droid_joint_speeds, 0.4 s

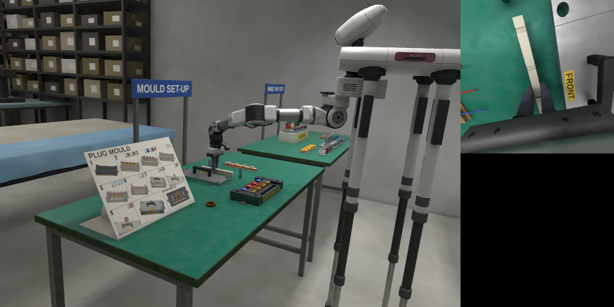R joints -30 90 110 77 85 71 -35, 829 -73 34, 0 0 -100, 20 98 0, 13. Torso joints 682. Base. Camera 248 1603 523, 28 -94 -22, -95 -29 6

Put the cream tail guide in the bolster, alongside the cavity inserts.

[-0.28, 0.21, -0.12, 0.40, -0.08, 0.11, 0.39, 1.00, 0.000, 0.000, 0.000, 0.000]
